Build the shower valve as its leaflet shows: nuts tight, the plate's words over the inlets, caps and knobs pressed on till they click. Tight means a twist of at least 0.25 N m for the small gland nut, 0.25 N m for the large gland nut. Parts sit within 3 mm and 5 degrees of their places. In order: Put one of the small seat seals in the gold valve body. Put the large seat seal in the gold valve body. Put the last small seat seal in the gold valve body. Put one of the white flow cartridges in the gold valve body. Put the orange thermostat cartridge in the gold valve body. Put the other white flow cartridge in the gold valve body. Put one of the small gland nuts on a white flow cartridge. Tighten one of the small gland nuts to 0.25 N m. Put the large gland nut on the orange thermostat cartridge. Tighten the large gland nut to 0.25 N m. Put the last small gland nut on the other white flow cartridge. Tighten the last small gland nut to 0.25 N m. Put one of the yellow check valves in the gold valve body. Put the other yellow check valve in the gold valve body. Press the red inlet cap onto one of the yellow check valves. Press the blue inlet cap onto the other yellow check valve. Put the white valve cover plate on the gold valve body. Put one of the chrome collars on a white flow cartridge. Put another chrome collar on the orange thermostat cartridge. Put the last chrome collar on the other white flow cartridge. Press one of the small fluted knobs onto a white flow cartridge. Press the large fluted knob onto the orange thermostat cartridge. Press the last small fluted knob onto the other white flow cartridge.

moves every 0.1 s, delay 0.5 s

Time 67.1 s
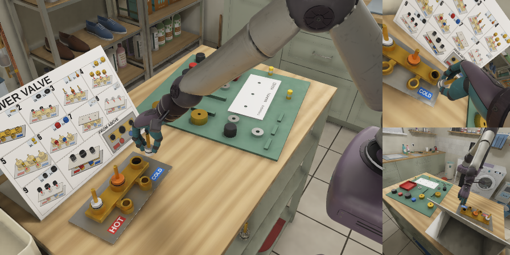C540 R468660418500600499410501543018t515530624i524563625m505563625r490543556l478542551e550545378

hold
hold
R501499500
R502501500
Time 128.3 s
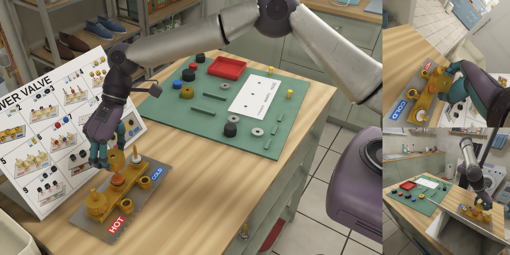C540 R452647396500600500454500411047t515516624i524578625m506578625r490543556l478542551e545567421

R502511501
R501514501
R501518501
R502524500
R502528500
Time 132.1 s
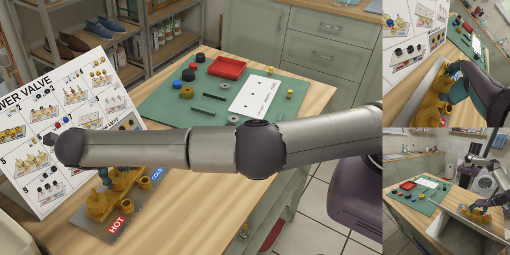C540 R451665396500600501548500588047t513515624i524577625m506578625r490543556l478542551e527601358

R502499500t500499500i501500500m500500501
Rt500498500i501502500m500502500
R502499500499498500500t500496500i500504500m500504500
R501499500499486500500t500490499i499510500m500510499r500498502l500499502
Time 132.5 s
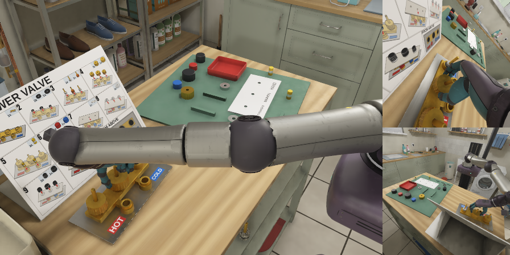C540 R452665396500600501551499586047t514515624i524577625m506578625r490543556l478542551e527602359

R502499500500471500500t500492500m501510500r500497504l500499503
R502498499500455501500t501496500i499504500m501504500r500498507l501498506
R503497500501444501500t501501500m501499500l500500504e531465441
R503497501501437501500i500498500r500500503l500500502
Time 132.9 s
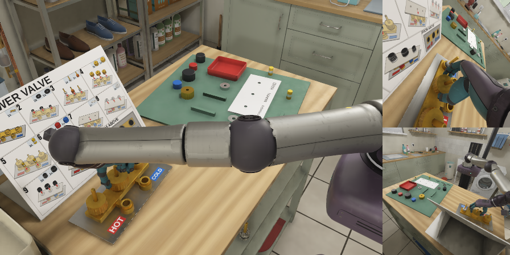C540 R452665396500600500551500586051t514513624i525578625m505579626r490543556l478542551e527601359

R503498501501435501500t500502500r500500502l500500502
R503499501501434501500r500500502
R503500501501435501500r500500502
R503500500501440501500r500500502l500500501
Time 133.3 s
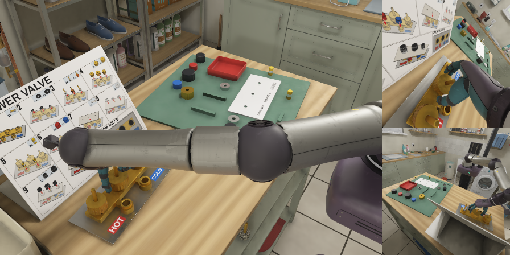C540 R451665396500600499525501597069t514505624i524588625m506589626r490541560l478540554e532595347

R502498500501445501500l500500501
R501497499500449502500e504454605
R500495499500451502500
R500494499499451502500l501499501e510488612
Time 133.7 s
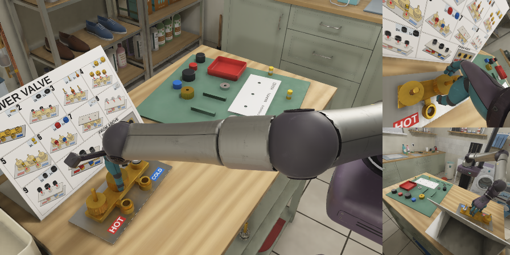C540 R452665396501600498451502587064t515507624i524586625m507586625r490541564l478540557e540578338

R499494499499447502500
R499494500499442501500
R499494502499437502500
R499494503498435502500
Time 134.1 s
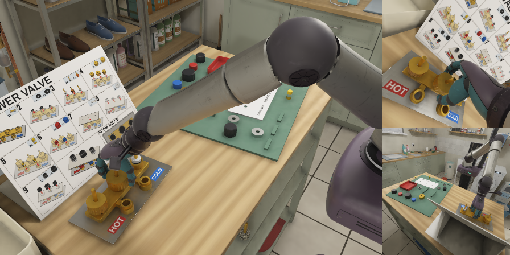C540 R452667396502600500405502530064t515507624i524586625m507586625r490541566l478540559e542554375

R500496504498435501500
R501497504498435501500
R502499503499439500500
R502499503499447500500
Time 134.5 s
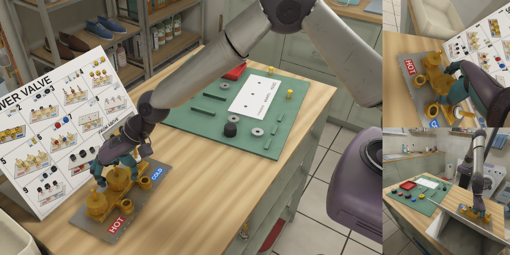C540 R452666395502600501406502467064t515507624i524586625m507586625r490541566l479539559e545559410

R503499502499462499500
R503499502499479499500
hold
R503499502500498500500
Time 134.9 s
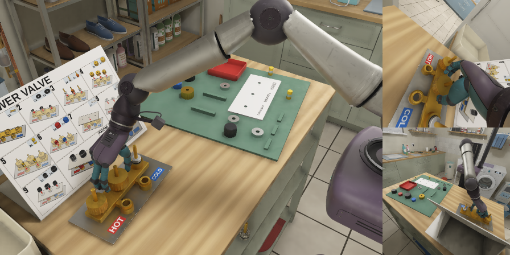C540 R451665396500600501457501410064t515507624i524586625m507586625r490541566l479539559e539579420

R502499501
Rt500502500i500499500m500499500
R502499501t500506500i500495500m500495500
R503500502i500495500
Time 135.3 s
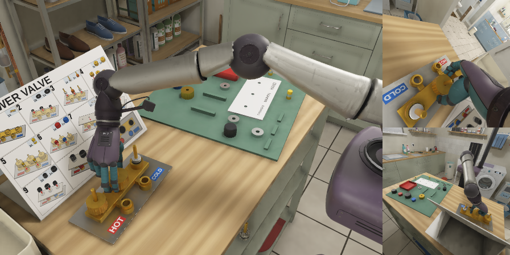C540 R451665396500600500496500400064t515507624i524586625m507586625r490541566l479539559e534590415

R503500503t500505500i500495500m500495500
Rt500505500i500495500m500495500
Ri500499500m500499500
Rt500504500
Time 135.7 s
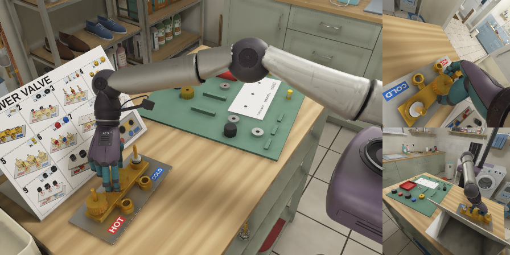C540 R452665396500600500498500400061t515509624i524584625m507585625r490541566l479539559e533591415

Rt500507500i499496500m500496499
Rt501520496i499488498m499488497r500500497l500500498
R501499500500509500500t503532491i498481497m499481495
R501499500500523500500t503535490i498480497m499480495r500500497l501500497
R501499501500539500500t503536489i498479496m500480494r500500497l501501497e523454518
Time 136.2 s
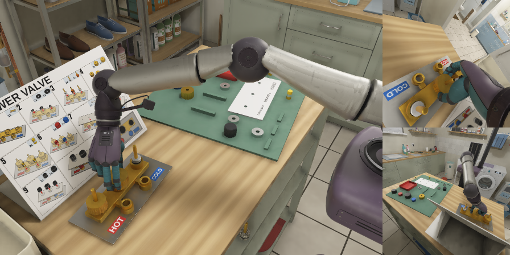C540 R452665397500600500498500400052t515515624i524581625m507582626r490541566l479539559e533591415

R501499501500552501500m500480495r500500497
R501499501500561501500t502536489r500500497l500500498
R502499501500565501500r500500497l500500498
R502500501500566500500
R502501501501566500500r500501497l500501498
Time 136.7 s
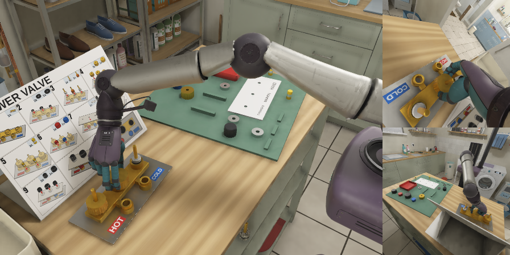C540 R452665397500600500488500401047t516518624i524579625m506580625r490540563l479539557e535587417

R502501502501562500500
R502501502501556501500
R502501503501552501500r499501499l500501499e488495389
R502501503501550500500e490513383
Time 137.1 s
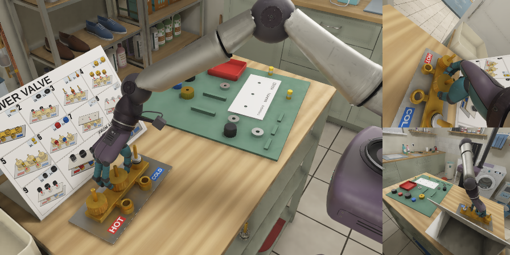C540 R452665397500600500429500430047t516517624i524578625m507579625r490540560l479539554e544567420

R502501503501550499500e493531384
R502501503502552499500t500536489r500501499l500501499
R501500503502557499500
R501499502502561499500
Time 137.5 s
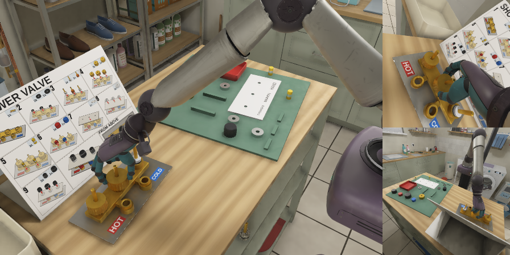C540 R452666396500600499400501505047t516517624i524578625m507579625r490541557l479540552e543553385

R501499502502564499500
R502499502502565499500t499538488i498483497m499484496
R502499502502566499500
R503499502502563498500
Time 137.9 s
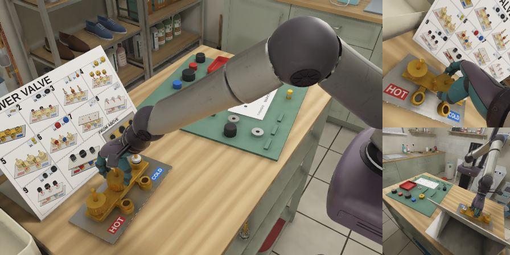C540 R452666396500600498416501554047t518517625i525578625m507578625r490542557l478542551e541560357

R503500502501556498500
R504499502501544498500
R505499502500526499500
Rt507539488i498485497m500483495
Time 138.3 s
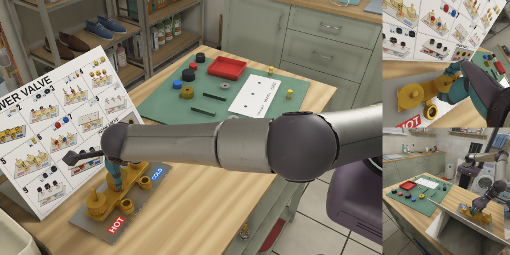C540 R451665397499600498485502599047t515515625i524576625m506577625r490543556l478542551e536589339

R505499501500503499500
R504499501
hold
hold
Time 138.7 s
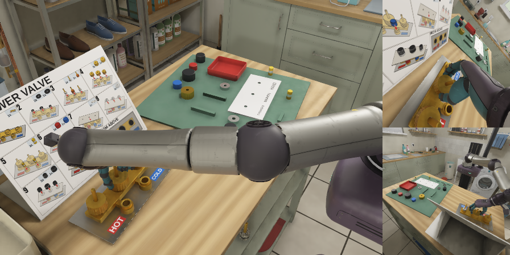C540 R451665397499600500542500591047t511515624i524575625m506578626r490543556l478542551e529599354

hold
Rt504525495i498491498m500490497
R504498501t501504500i500498500m500498500
Rt500498500i500502500m500502500
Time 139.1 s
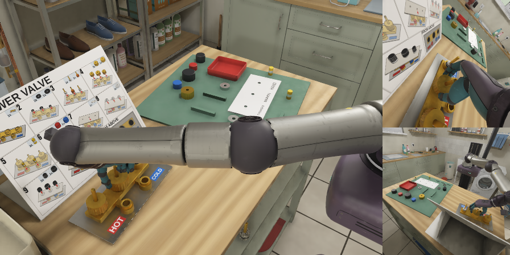C540 R451665397499600500551500586047t513515624i524576625m507578626r490543556l478542551e527601358

R503498501500497499500t500497500i500504500m500504500
R502499500500485499500t500494499i500508500m500508500r500499501l500499501
R502499500500471499500t501493499i500509500m500507500r500497503l500500503
R503499499500455499500t502495500i500506500r500498506l500499504
R503499499500443499500t502499501r500499504l501498506
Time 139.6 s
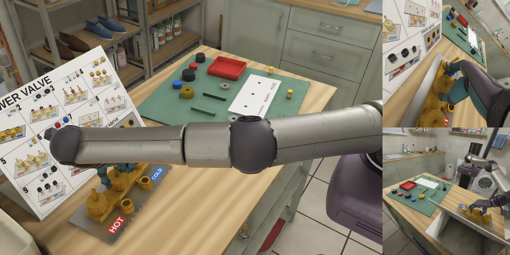C540 R451665397499600500552500586050t513513625i524576625m507578626r490543556l478542551e527601358

R503499499500436500500t501502501r500500503e530457457
R503500499501434500500t500503500r500500502l500499502
R504500500501434500500r500500502l500500502
R504501500501435500500r500500502
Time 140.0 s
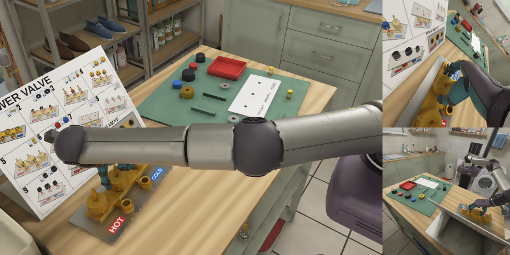C540 R451665398499600500533500594065t513506624i524585625m507585626r490540558l478542553e532595347

R503501499501439501500t500501500r500500502
R502500498500445501500r500500502
R501498497500448501500r500500502l501499501
R500496497500450501500e508472614
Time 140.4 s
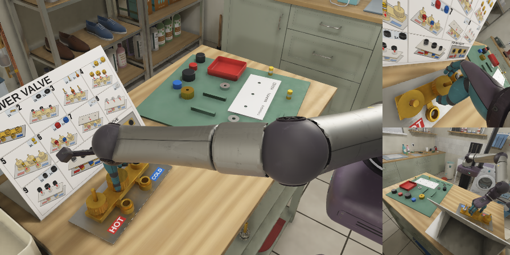C540 R452665397500600499469501595065t515506625i524586625m507586626r490540562l478540557e539583338

R499495498499450502500e511490613
R499495498499448502500
R498495499498443502500
R498494500498438502500
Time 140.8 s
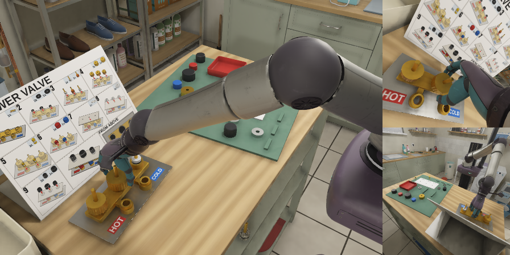C540 R453666398502600500414502551064t515508624i524586625m507586626r490540565l478540559e541560358

R499494502498436502500
R500495502498435501500
R501497502499434501500
R501498503499438500500
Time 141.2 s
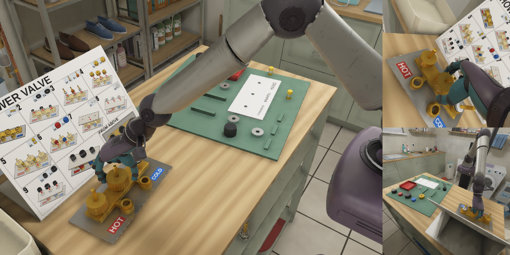C540 R453667397502600501400502494063t515508624i524586625m507586626r490540566l479539560e544554395

R502499503499445500500
R502499502499460499500
R503500501499477499500
R503499501
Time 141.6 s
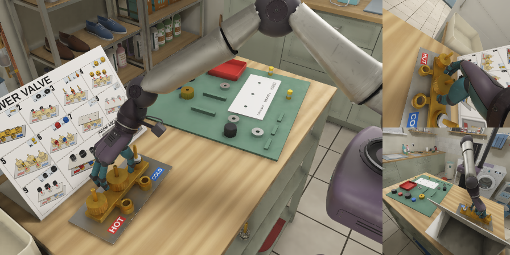C540 R452665396500600501431501428063t515508624i524586625m507586626r490540566l479539560e544568420

hold
hold
hold
R502500500t500505500i500495500m500495500
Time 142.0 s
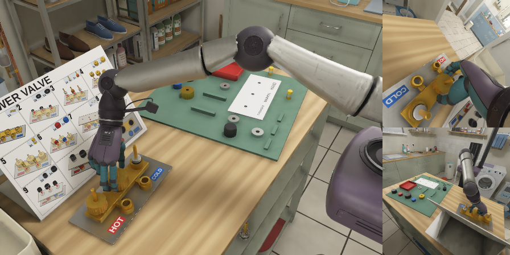C540 R452665397500600501494501400063t515508624i524586625m507586626r490540566l479539560e534590416

R502500500
Rt500505500i500495500m500495500
Rt500504500i499495500m500499500
Rt500504500i499500500
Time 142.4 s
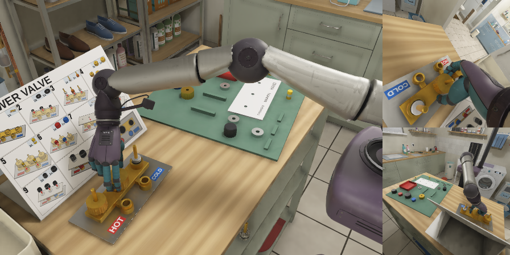C540 R452665397500600500499500400063t515508624i524586625m507586626r490540566l479539560e533591416

Rt500504500
Rt500504500
R501499501500502501500t500499500i500499500
R501499500500514501500t501512498i500492499m500492498r500500499l500500499
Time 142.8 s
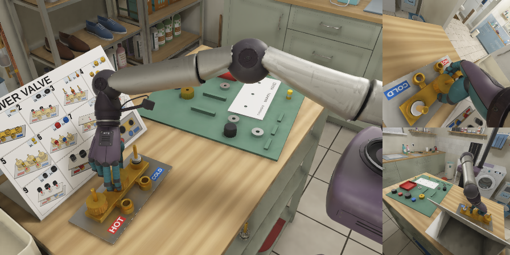C540 R452665397500600500499500400054t515513624i524581625m507582626r490540566l479539560e533592415

R501499500500529500500t502526494i499485498m499485496r500500497l500500497
R502499500500545500500t503536489i498481497m499481495l501500497e526449520
R502499500500556500500r500500497
R502499500500563501500t502537489i498480497m500481496r500500497l501501497
R501499500500565501500
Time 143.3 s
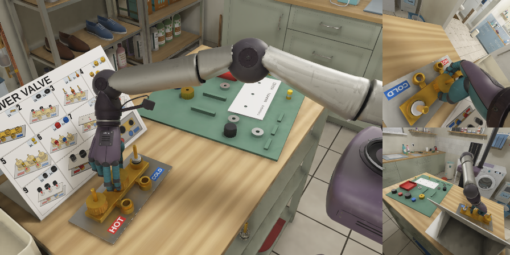C540 R452666397500600500497500400052t515516624i524582625m507583626r490540566l479539560e534591416

R501500501500566501500i498481497r500500497
R502501501501565500500t503537488m499482495r500501497l500500498
R502501502501560500500
R502500502501554501500r500501498l500500498
